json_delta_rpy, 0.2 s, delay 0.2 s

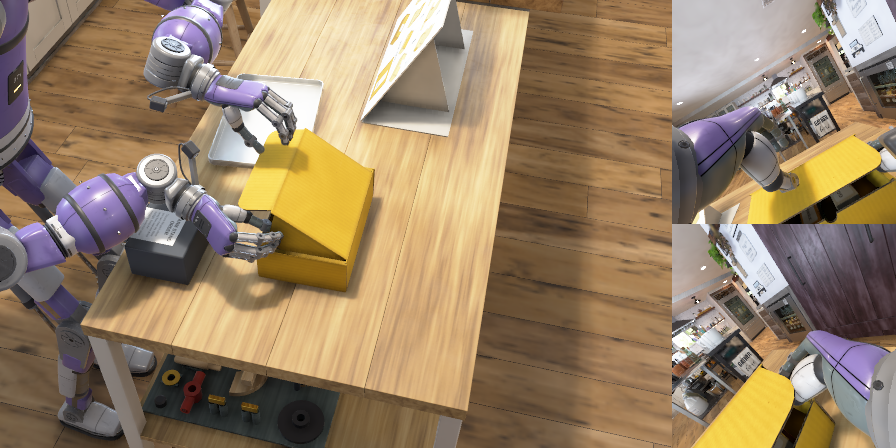R 554 -123 111, 87 35 -36, 38 -93 0, 0, tips 15 37 124, 20 51 124, 5 51 125, -12 48 121. L 513 7 202, 56 -12 -82, -82 2 -56, 44, tips 15 -17 125, 21 -76 125, 4 -76 125, -13 -77 122. Base. Camera 863 -976 1088, -16 67 -72, 97 24 1

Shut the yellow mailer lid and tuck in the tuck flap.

{"left": {"position": {"x": 1.0, "y": -0.3, "z": 0.1}}}
